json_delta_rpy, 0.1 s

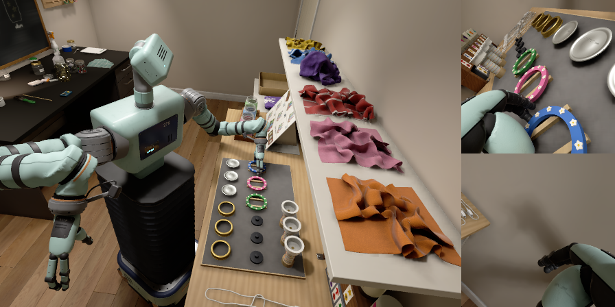R 358 -460 321, 0 0 -100, 50 -87 0, 81, tips 13 -10 103, 18 89 104, 3 90 105. L 344 381 28, 1 -2 -100, -65 76 -2, 81, tips 13 16 101, 18 -95 101, 4 -81 105. Base. Camera 759 -533 852, -42 67 -61, 81 58 7

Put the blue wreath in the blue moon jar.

{"left": {"position": {"x": 0.0, "y": 0.1, "z": 0.8}, "grip": 0.97, "thumb": {"thumb_x": 0.1, "thumb_y": -3.7, "thumb_z": 1.0}, "index": {"index_x": 0.0, "index_y": 2.4, "index_z": 0.6}, "middle": {"middle_x": 0.0, "middle_y": 1.1, "middle_z": 0.4}}}
